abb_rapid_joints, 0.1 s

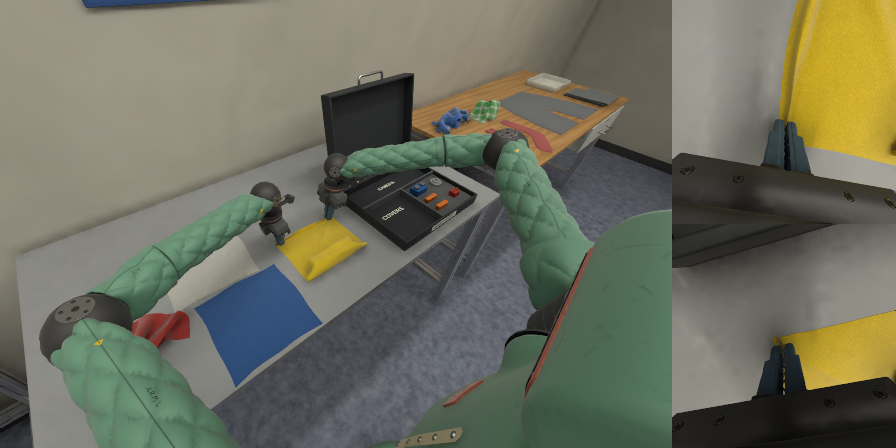R joints 98 52 -112 96 -81 68 -48, 822 -320 14, 1 14 -99, -100 1 -1, 4. L joints 88 17 -97 85 -89 74 -23, 825 -109 14, 0 -14 -99, -100 1 0, 3. Torso joints 596. Base. Camera 181 222 772, 54 -49 -69, -65 -76 4
T_ROB_R: MoveAbsJ [98.0,51.7,-111.6,95.7,-80.8,68.2,-48.5], vmax, fine, tool0;
T_ROB_R: g_MoveTo 4.0;
T_ROB_L: MoveAbsJ [87.6,17.2,-97.1,85.3,-89.1,74.4,-22.9], vmax, fine, tool0;
T_ROB_L: g_MoveTo 2.9;
Set_torso [596.1];
Set_base [0.0,0.0,0.0];

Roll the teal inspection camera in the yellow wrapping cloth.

T_ROB_R: MoveAbsJ [97.8,51.8,-111.6,95.9,-80.5,68.3,-48.4], vmax, fine, tool0;
T_ROB_R: g_MoveTo 0.0;
T_ROB_L: MoveAbsJ [87.6,17.4,-97.2,85.7,-89.2,74.4,-22.6], vmax, fine, tool0;
T_ROB_L: g_MoveTo 0.0;
Set_base [-0.1,0.1,0.0];
